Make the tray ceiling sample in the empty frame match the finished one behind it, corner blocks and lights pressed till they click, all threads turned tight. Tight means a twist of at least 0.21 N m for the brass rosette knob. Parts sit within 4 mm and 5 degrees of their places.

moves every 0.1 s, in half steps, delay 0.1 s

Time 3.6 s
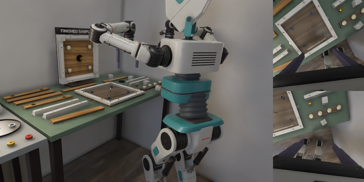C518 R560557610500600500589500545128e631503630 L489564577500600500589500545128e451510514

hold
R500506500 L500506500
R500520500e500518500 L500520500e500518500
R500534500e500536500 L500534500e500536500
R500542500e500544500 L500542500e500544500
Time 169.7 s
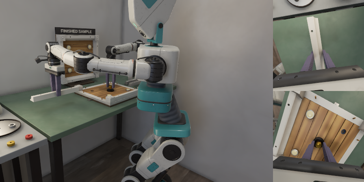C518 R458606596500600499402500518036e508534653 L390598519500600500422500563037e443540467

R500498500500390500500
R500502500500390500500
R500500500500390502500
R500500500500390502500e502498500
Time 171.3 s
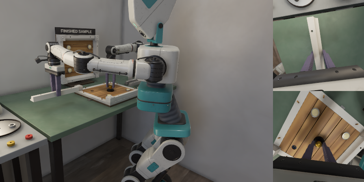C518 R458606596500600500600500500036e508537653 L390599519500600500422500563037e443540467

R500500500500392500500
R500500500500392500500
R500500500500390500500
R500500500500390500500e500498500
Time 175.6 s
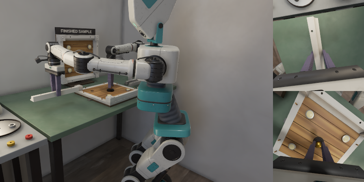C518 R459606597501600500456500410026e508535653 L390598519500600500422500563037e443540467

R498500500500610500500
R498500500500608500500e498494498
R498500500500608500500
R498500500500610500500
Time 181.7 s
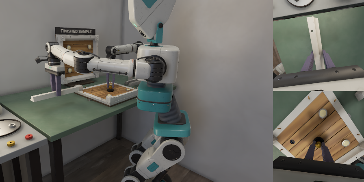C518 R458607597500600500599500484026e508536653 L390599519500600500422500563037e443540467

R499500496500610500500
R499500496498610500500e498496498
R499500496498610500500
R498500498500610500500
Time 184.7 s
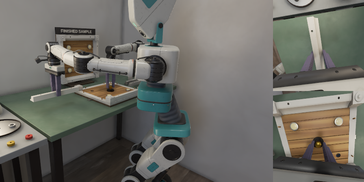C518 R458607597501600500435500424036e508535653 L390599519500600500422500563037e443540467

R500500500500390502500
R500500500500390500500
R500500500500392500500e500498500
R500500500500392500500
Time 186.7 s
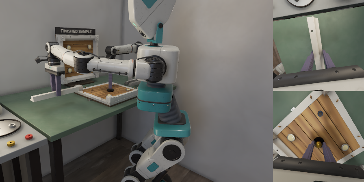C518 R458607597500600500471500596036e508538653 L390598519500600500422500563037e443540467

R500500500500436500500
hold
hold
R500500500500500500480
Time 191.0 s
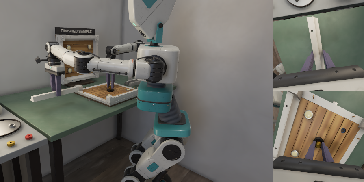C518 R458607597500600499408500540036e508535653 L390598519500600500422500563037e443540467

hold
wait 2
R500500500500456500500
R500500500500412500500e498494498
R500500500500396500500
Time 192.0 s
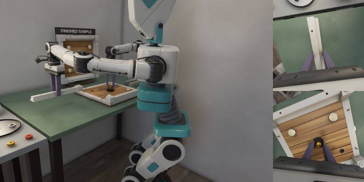C518 R458607596500600499418500443036e508535653 L390598519500600500422500563037e443540467

R502500500500396500500
R500500500500396500500
R500500500500394500500
R500500500500394502500e502498500
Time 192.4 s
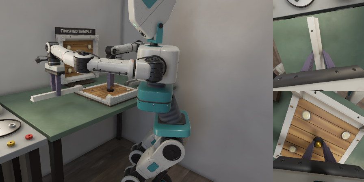C518 R458607597501600500483500401036e508536653 L390598519500600500422500563037e443540467

R500500500500396502500
R500500500500396500500
R500500500500394500500
R500500500500394500500
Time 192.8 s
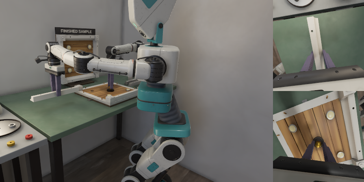C518 R458607596500600500559500419036e508536653 L390598519500600500422500563037e443540467

R500500500500396500500e500498500
R500500500500396500500
R500500500500394500500
R500500500500394500500
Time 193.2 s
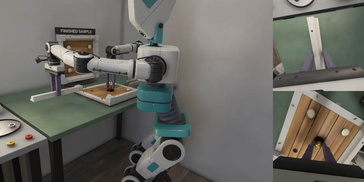C518 R458607596500600500600500496036e508537653 L390598519500600500422500563037e443540467

R500500500500396500500e500498500
R500500500500396500500
R500500500500402500500
R500500502500438500500
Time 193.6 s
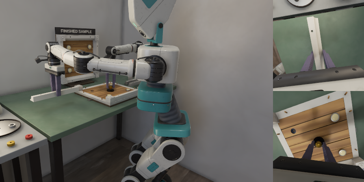C518 R458607596500600500580500561036e508537653 L390598519500600500422500563037e443540467

hold
hold
R500500500500500500480
hold
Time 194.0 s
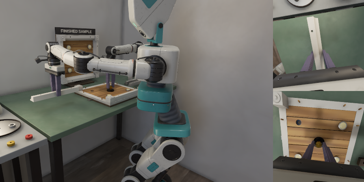C518 R458607597500600500567500574036e508537653 L390599519500600500422500563037e443540467

hold
hold
hold
hold
hold
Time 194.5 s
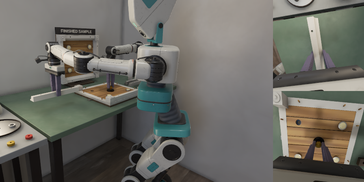C518 R458607597500600500567500574026e508537653 L390598519500600500422500563037e443540467

hold
R500500498500544500500
R500500498500586500500e500496500
R500500498500600500500
R500500498500602500500
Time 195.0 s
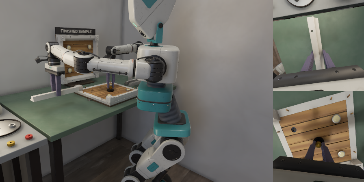C518 R458607597500600500595500532026e508537653 L390598519500600500422500563037e443540467

R500500498500602500500e500496500
R500500498500602500500
R500500498500602500500
R500500498498602500500e502496500
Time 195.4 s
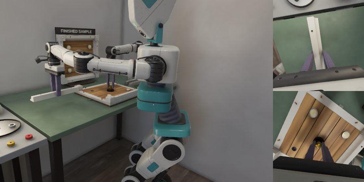C518 R458607597500600500590500457026e508537653 L390599519500600500422500563037e443540467

R500500498498602500500
R500500498500602500500
R500500498500602500500
R500500498500602500500e500494500
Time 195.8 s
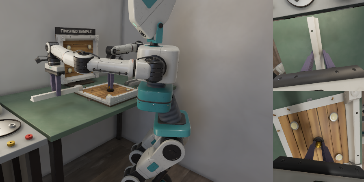C518 R458607597500600500534500406026e508536653 L390598519500600500422500563037e443540467

R500500498500600500500
R500500498500600500500
R500500498500602500500
R500500498500602500500e498494498
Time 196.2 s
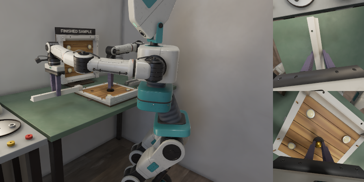C518 R458607597500600500460500409026e508536653 L390598519500600500422500563037e443540467

R500500498500602500500
R500500498500602500500
R500500498500602500500
R500500498500602500500
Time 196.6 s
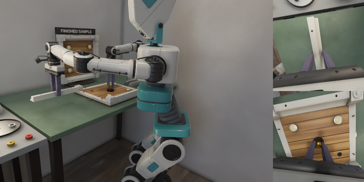C518 R458607597500600500408500461026e508535653 L390598519500600500422500563037e443540467

R498500500498604500500e502496500
R498500500498600500500
R500500500500568500500
R500500500500534500500
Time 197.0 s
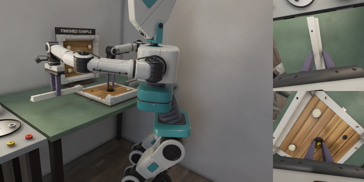C518 R458607596500600500403500525026e508535653 L390598519500600500422500563037e443540467

R500500500500514500500
hold
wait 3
R500500502500502500510
hold
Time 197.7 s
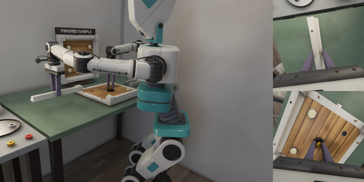C518 R458607596500600499405500530026e508535653 L390598519500600500422500563037e443540467

hold
hold
hold
hold
R500500498500478500500
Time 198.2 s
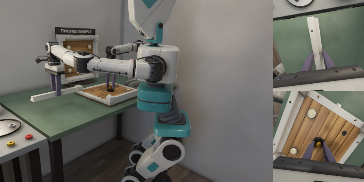C518 R458607597500600500405500531036e508535653 L390598519500600500422500563037e443540467

R500500498500436500500
R500500500500408500500e500496500
R500500500500400500500
R500500500500398500500
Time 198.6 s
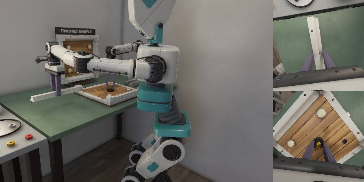C518 R458607596500600499404500472036e508534653 L390598519500600500422500563037e443540467

R500502500500398500500
R502500500500400500500
R502500500500400502500e500498498
R500500500500398502500
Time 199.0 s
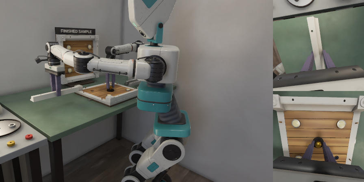C518 R458607597501600500442500418036e508535653 L390599519500600500422500563037e443540467

R500500500500398500500
R500492500500422500500 L502492502
R500480500500462500500 L503482505500504500500
R504466511500488500524 L510474512500512500500
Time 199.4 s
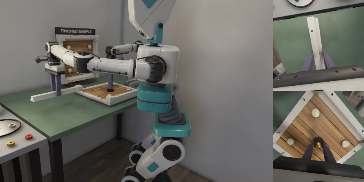C518 R458606596500600500502500400036e508535653 L390597520500600500422500563037e443539468

R509456532500490500500 L519472521500520500500
R518458559500484500500 L528476528500528500500
R526472585500476500500 L534482533500532500500
R530488599500470500500 L535490535500534500500
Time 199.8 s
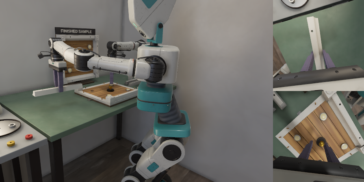C518 R461597606500600500513500401060e519535657 L394592524500600500434500575037e444537469

R531494606500468500500 L535494537500534500500
R533498606500466498500 L533496537500536500500
R533498604502466500500 L533498535500536498500
R533500604502468500500 L535498535500534498500
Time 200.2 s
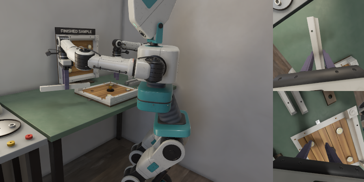C518 R468596629500600499537499407060e538540660 L402591532500600500457500590037e444537471

R533500606502468498500 L535500535500534500500
R531500606502466498500 L535500535500536500500
R531500604502466500500 L535500535500536500500
R533502606502468500500 L535498537500534500500
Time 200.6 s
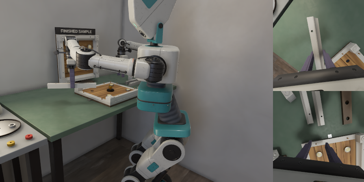C518 R475596652500600499559499419060e550543660 L410591540500600500483500599037e444537475

R533500606502468500500 L533498537500534500500
R531500606502466500500 L533500535500536500500
R529502603502466500500 L535500535500536500500
R531504604502468500500 L535500535500534500500
